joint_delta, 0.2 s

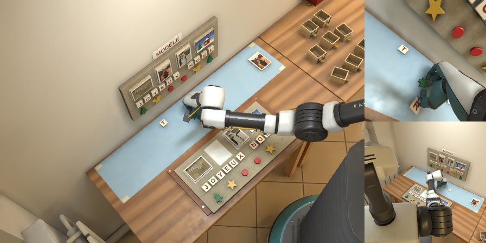R joints 41 2 48 -19 -64 44, 628 -306 -2, -8 7 -99, 76 -64 -11, 17, tips 17 23 106, 17 67 107, 7 44 74, -10 41 66, -22 39 60. Torso joints 371. Base. Camera 454 399 1298, 15 -45 -88, -98 -16 -8

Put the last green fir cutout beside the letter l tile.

R500499499499502501496t501503500i501495500m500500499r500501499l500500500 B500500500
